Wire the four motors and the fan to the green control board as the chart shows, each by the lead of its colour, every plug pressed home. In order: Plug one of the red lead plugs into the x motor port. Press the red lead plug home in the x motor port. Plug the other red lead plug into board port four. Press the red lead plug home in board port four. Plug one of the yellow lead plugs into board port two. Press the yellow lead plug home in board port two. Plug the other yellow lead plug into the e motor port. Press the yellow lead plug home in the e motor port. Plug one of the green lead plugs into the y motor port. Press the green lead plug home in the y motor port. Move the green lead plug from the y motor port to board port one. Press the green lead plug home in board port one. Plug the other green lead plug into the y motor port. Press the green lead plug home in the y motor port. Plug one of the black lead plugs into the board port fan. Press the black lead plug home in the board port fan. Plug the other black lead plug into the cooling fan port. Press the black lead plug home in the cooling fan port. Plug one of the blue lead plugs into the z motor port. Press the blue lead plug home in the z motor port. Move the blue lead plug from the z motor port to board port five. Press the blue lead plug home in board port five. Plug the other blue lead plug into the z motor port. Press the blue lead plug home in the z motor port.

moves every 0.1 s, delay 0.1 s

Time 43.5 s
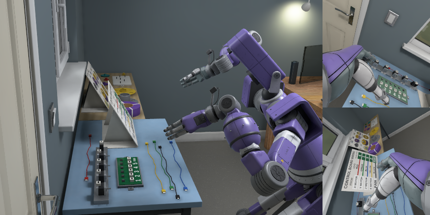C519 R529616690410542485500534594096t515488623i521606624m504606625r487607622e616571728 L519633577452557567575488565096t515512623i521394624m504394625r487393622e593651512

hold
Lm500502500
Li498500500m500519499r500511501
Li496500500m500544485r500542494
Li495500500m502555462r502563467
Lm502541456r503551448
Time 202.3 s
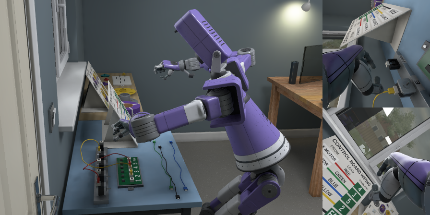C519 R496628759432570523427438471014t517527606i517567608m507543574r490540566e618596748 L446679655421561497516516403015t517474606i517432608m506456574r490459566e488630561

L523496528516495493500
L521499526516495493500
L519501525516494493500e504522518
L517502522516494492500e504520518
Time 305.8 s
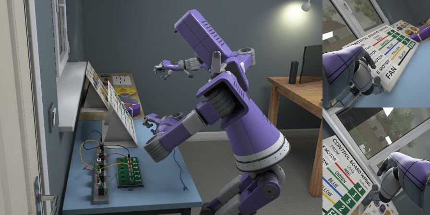C519 R496628759432570523427438471014t517527606i517567608m507543574r490540566e618596748 L486683691454582535567558453014t517474607i517433608m506457574r490459566e501664591

L521511513510492487500e520518516
L521512513510492486500e522517516
L521513512509491486500e523515516
L520514512508491486500e523514516
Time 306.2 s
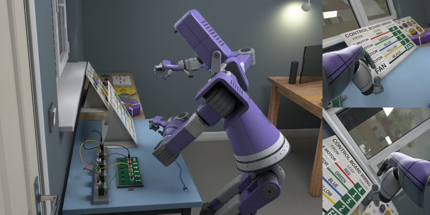C519 R496628759432570523427438471014t517527606i517567608m507543574r490540566e618596748 L497688697468584544584547472014t517474607i517433608m506457574r490459566e510671597

L521515511507491485500e524514517
L522516511506490485500e525513517
L522517511505490485500e525511517
L522518511504489485500e519506518
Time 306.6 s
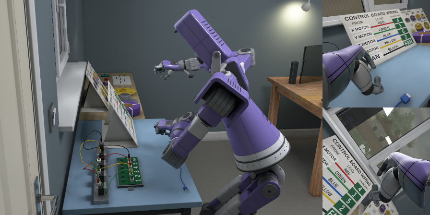C519 R496628759432570523427438471014t517527606i517567608m507543574r490540566e618596748 L506694702480585548595530488014t517474607i517433608m506457574r490459566e520677604

L521519510503489485500e513502517
L521520509503490485500e516503516
L518518507502491488500e518504513
L515514505501493491500
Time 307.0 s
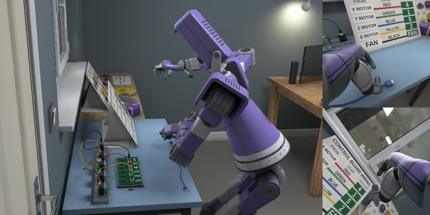C519 R496628759432570523427438471014t517527606i517567608m507543574r490540566e618596748 L515702706491586550600509504014t517474607i517433608m506457574r490460566e527679610

L509508503500496495500
hold
hold
hold
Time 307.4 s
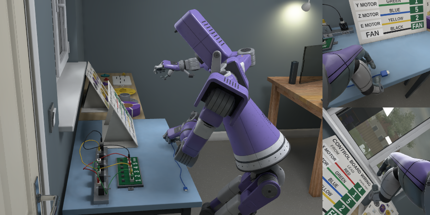C519 R496628759432570523427438471014t517527606i517567608m507543574r490540566e618596748 L519706707495586550599500510014t517474607i517433608m506457574r490459566e532680613

L497506509
L494513516500499500500
L494514516
L497512510
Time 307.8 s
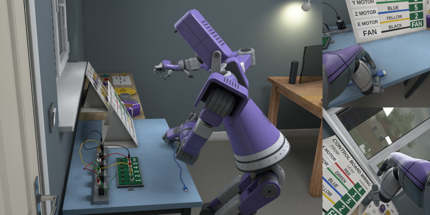C519 R496628759432570523427438471014t517527606i517567608m507543574r490540566e618596748 L518710711494587550599500511014t517474607i517433608m506457574r490459566e533679616

L499509504
L500506501
hold
L500502500
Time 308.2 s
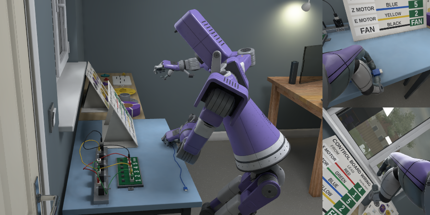C519 R496628759432570523427438471014t517527606i517567608m507543574r490540566e618596748 L518713713494586550599500511014t518473606i517433608m506457574r490460566e534679617

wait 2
Lt500496500i501505500
hold
Lt500496500
Lt499497500i500505500
Li500505500
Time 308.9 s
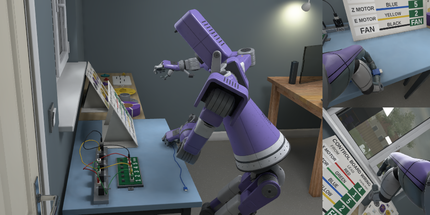C519 R496628759432570523427438471014t517527606i517567608m507543574r490540566e618596748 L518713713494586550599500511009t518470606i518438608m506457574r490459566e534679617

Lt499497500i500505500
Lt500500499i500501499
Lt500496498i501504498m500500498r500500498
L500502500t500493497i501507496m500500497r500500497
Lt500492497i501508496m500500497
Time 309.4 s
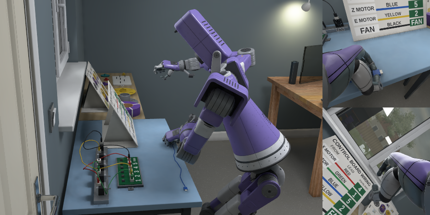C519 R496628759432570523427438471014t517527606i517567608m507543574r490540566e618596748 L517713713494586550599500511005t518469606i518441607m506457574r490459565e534679617

Lt501491496i502510495m500500497r500500497
Lm500500497r500500497
Lm500500497
Lm500500497r500500497
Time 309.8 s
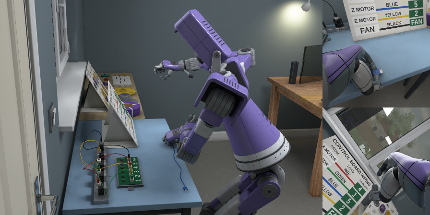C519 R496628759432570523427438471014t517527606i517567608m507543574r490540566e618596748 L518713713494586550599500511004t518468606i518441608m506457570r490459562e534679617

L500500500
L500497500t500492496m500500497r500499497
L500493500t499493497i501509496m500500497e494498500
L500489500t499496498i500506497m500500497r500499498e490496501
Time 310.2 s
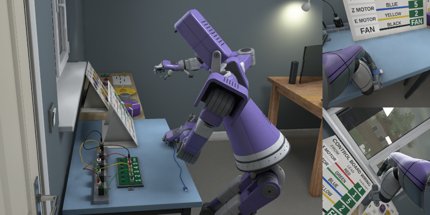C519 R496628759432570523427438471014t517527606i517567608m507543574r490540566e618596748 L518712713494586550599500511004t519467606i519441608m507457566r490459558e534679617

L499486500t500497499i501505498m500499498r500499499e487494502
L500483500t500497498e488493503
L500486500e492495502
L500493500
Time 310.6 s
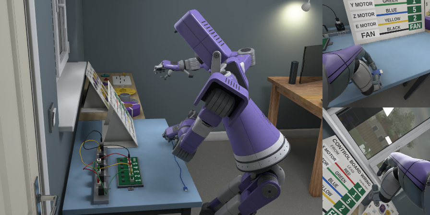C519 R496628759432570523427438471014t517527606i517567608m507543574r490540566e618596748 L517707713494586550599500511005t518467606i518441608m507456563r490458556e530677619

hold
hold
L492491494502505504500t500496498i501507497m500500501
L484481486503511508500t500493497i501509495
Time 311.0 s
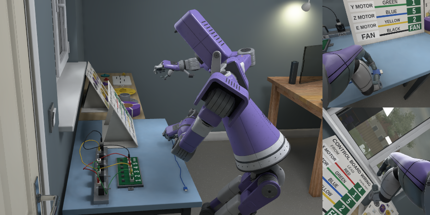C519 R496628759432570523427438471014t517527606i517567608m507543574r490540566e618596748 L517705713494586550599500511005t518467606i519441608m507456563r490458556e529676619

L480475480503514512500t501492496i502511494
L480474479502515513500m500499499r500499500e468492465
L481473479501514513500t501489495i502512493e468488466
L481472478501514513500t501487493i502514491e469485465
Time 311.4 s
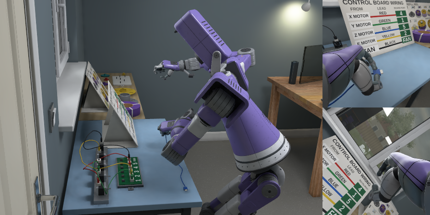C519 R496628759432570523427438471014t517527606i517567608m507543574r490540566e618596748 L510696706491583555599515494005t518467606i520441608m506455564r490457556e518675607

L481472477500513514500t500492496i501510494m500500499r500500499e471483464
L480472476499513515500t500491495e472480464
L480472477499512515500t500489494i502512493e475478466
L480471477498511515500t500490495e477476466
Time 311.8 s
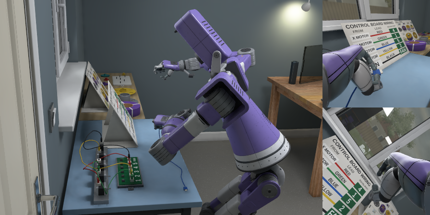C519 R496628759432570523427438471014t517527606i517567608m507543574r490540566e618596748 L500683696485580558589536474005t519467607i518441608m506455562r490457555e505668593

L480469476497511516500t500492496i502510495e479473466
L481471476497510516500e482472467
L481471476496509517500e484471467
L480470476495508517500e487469467
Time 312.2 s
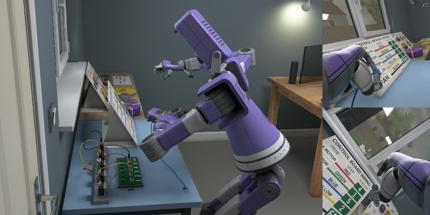C519 R496628759432570523427438471014t517527606i517567608m507543574r490540566e618596748 L491670686475577558574554460005t519467607i518441608m506455562r490457555e496657580

L480470476495507517500e490468468
L479469475495506518500e493467468
L479470475494505518500
L479470475493504517500
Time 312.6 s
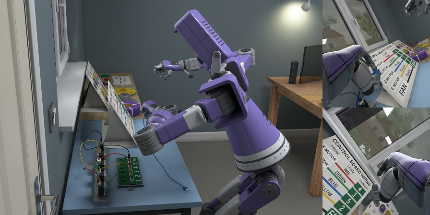C519 R496628759432570523427438471014t517527606i517567608m507543574r490540566e618596748 L482658676461573556553568449005t519467607i518441608m506455562r490457555e491644566

L479471475492503517500
L478471475492503518500
L477472474492502517500t500491495i502511493e506468472
L477474473491501517500e509470473
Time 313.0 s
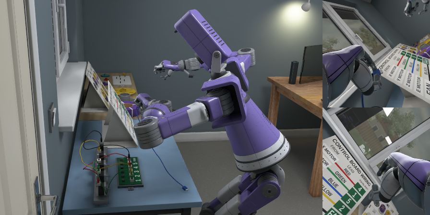C519 R496628759432570523427438471014t517527606i517567608m507543574r490540566e618596748 L472645666445566551533573440005t519467607i518441608m506455562r490457555e491632554

L477477472490500516500t500492496i502510494e512474474
L475481471489499516500e514477474
L473488469488498514500e515479476
L472495467486497513500e516482477
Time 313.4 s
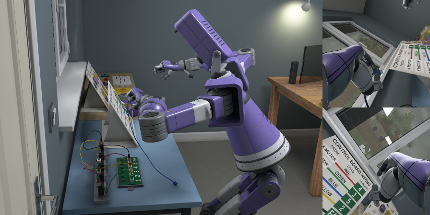C519 R496628759432570523427438471014t517527606i517567608m507543574r490540566e618596748 L461636654430558542516569430005t519467607i518441608m506455562r490457555e495620543

L471507467484497510500e515488481
L469519466483497507500e513491486
L471530469484497503500
L473536471484498501500t499492496
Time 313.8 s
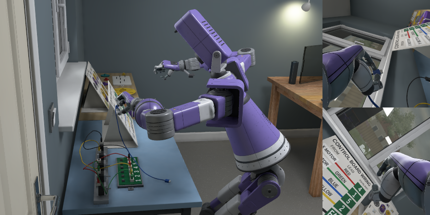C519 R496628759432570523427438471014t517527606i517567608m507543574r490540566e618596748 L448640640421555526510554416005t519467607i518441608m506455562r490457555e501615535

L476541475485498499500
L478544477485498499500
L480547479486499498500e496503504
L482548480487500498500i502511494e495503505
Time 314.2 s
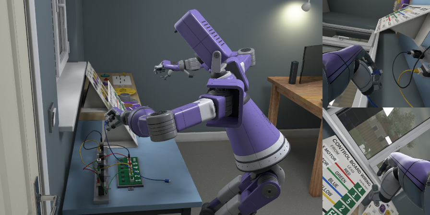C519 R496628759432570523427438471014t517527606i517567608m507543574r490540566e618596748 L438658630420559512512535407005t518467607i518441608m506455562r490457555e503615533

L483547482487500498500
L485548482487500498500i502510494
L489542487490500498500t500491495i502511493
L494536491494500499500t501489494i503512492
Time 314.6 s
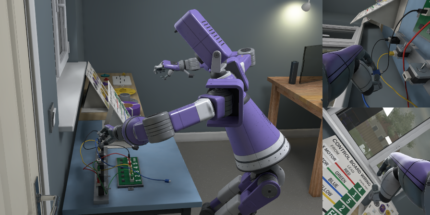C519 R496628759432570523427438471014t517527606i517567608m507543574r490540566e618596748 L431677622422562501512517402005t518467607i518441608m506455562r490457555e500618536

L498528497497500499500t500491495i502511493
L500521499t500492496i502510494
L500511501t500493496
hold
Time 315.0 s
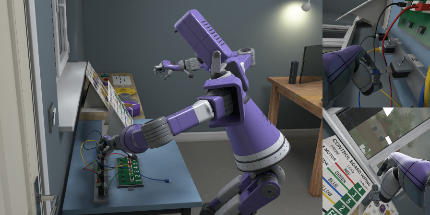C519 R496628759432570523427438471014t517527606i517567608m507543574r490540566e618596748 L430688620422563498513513402005t518467607i518441608m506455562r490457555e499624538

hold
hold
L502501499499500503500
L503502498498499505500
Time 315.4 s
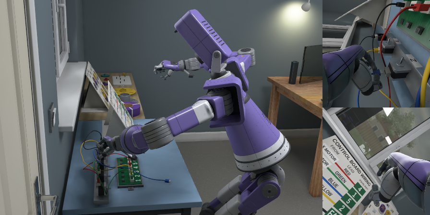C519 R496628759432570523427438471014t517527606i517567608m507543574r490540566e618596748 L430688621422563499512513402005t518467606i519441608m506455562r490457555e499625539

hold
hold
hold
hold
L500501501501501502500
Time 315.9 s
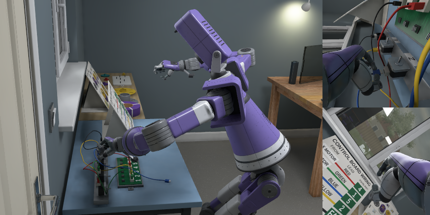C519 R496628759432570523427438471014t517527606i517567608m507543574r490540566e618596748 L431689620420559497513512402005t518467606i519441608m506455562r490457555e500626538

L501502501501502503500
L501503500
L500502500
L499502500
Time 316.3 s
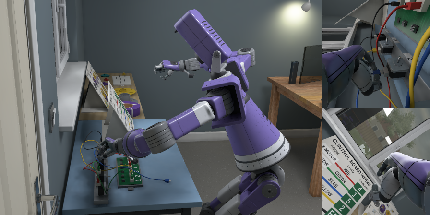C519 R496628759432570523427438471014t517527606i517567608m507543574r490540566e618596748 L431689620418557499511513402005t518467606i519441608m506455562r490457555e501628538

L500503500
hold
L500503500t501492496i502511494
Lt501490495i502513492
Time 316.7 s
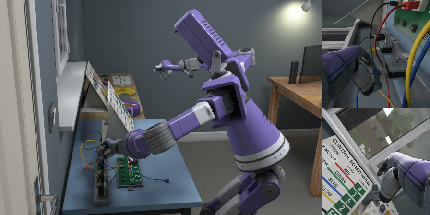C519 R496628759432570523427438471014t517527606i517567608m507543574r490540566e618596748 L431690620418557499511514402005t518467606i519441608m506455562r490457555e501629538

Lt501488494i502514491
L501502500t502486493i503516490
Lt502484491i503517488
L501501500t503482490i504519487
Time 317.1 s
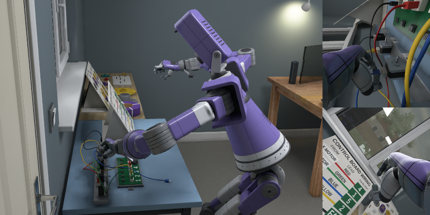C519 R496628759432570523427438471014t517527606i517567608m507543574r490540566e618596748 L431690620418557499511514402005t517467606i519441608m506455562r490457555e501629538

L502501500
hold
hold
hold
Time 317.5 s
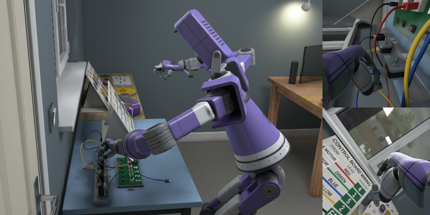C519 R496628759432570523427438471014t517527606i517567608m507543574r490540566e618596748 L431690620418557499511514402005t518467607i518441608m506455562r490457555e501629538

hold
L501501500
L501502500
L501504500
L501506501
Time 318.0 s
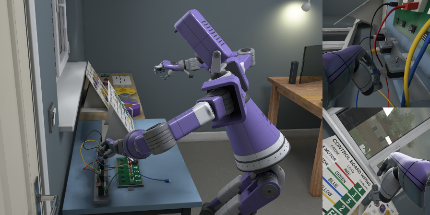C519 R496628759432570523427438471014t517527606i517567608m507543574r490540566e618596748 L431690620418557499511514402005t518467607i518441608m506455562r490457555e501629538

L502507502e499503502
L502508502e498502503
L502509502e498502503
hold
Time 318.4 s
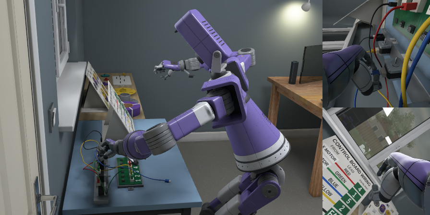C519 R496628759432570523427438471014t517527606i517567608m507543574r490540566e618596748 L431691621418557499511514402005t516467607i518441608m506455562r490457555e501629538

hold
hold
hold
L500505501504500500500t505480488i505520486
